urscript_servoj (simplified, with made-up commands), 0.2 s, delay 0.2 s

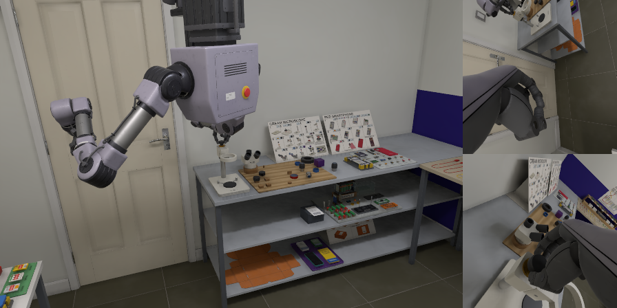R joints 27 18 62 -19 -101 106, 478 -529 1037, 1 0 -100, -47 -88 -1, 28, tips 15 25 124, 22 68 125, 5 68 125, -12 43 56, -28 40 51. L joints 11 43 126 64 -96 -61, 459 350 1212, 34 25 -90, -10 97 23, 0, tips 15 -40 108, 21 -51 109, 5 -44 68, -12 -41 61, -27 -38 55. Torso joints 762. Base. Camera -845 939 1639, 61 -72 -33, -77 -63 -5
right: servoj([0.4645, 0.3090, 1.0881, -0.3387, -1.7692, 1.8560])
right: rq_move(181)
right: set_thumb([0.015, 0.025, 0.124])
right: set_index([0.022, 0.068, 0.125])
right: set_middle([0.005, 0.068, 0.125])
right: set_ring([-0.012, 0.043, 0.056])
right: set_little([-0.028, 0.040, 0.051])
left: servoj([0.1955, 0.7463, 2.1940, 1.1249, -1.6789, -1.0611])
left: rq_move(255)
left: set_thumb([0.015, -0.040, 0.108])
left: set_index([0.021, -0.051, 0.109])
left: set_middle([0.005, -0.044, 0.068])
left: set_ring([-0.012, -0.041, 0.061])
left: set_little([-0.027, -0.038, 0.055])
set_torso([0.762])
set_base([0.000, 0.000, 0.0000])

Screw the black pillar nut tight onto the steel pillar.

right: servoj([0.5615, 0.3019, 0.9392, -0.3217, -1.8380, 2.0321])
right: rq_move(220)
right: set_thumb([0.018, 0.048, 0.117])
right: set_index([0.021, 0.057, 0.122])
right: set_middle([0.005, 0.056, 0.121])
right: set_ring([-0.012, 0.042, 0.056])
right: set_little([-0.027, 0.040, 0.051])
left: servoj([0.1966, 0.7464, 2.1927, 1.1267, -1.6787, -1.0612])
left: set_thumb([0.016, -0.042, 0.107])
left: set_index([0.021, -0.049, 0.108])
left: set_middle([0.005, -0.044, 0.069])
left: set_ring([-0.011, -0.041, 0.061])
